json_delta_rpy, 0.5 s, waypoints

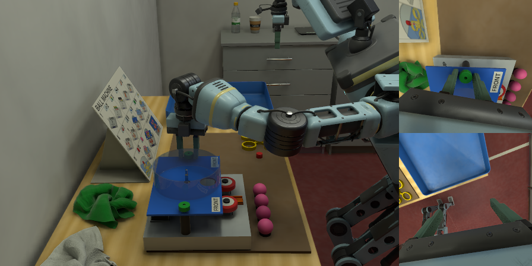R 380 -486 291, 0 0 -100, 0 -100 0, 110. L 637 279 136, 0 0 -100, -100 6 0, 35. Base. Camera 413 1374 728, 15 -89 -42, -99 -16 -3

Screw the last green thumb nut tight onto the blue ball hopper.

{"right": {"position": {"x": -0.4, "y": -0.1, "z": -0.2}, "rotation": {"roll": -0.1, "pitch": -0.3, "yaw": 0.0}}, "left": {"position": {"x": 0.0, "y": 0.2, "z": 0.8}, "rotation": {"roll": 0.0, "pitch": 0.0, "yaw": 34.7}}, "base": {"forward": 0.0, "left": 0.4, "turn_left": 0.0}}
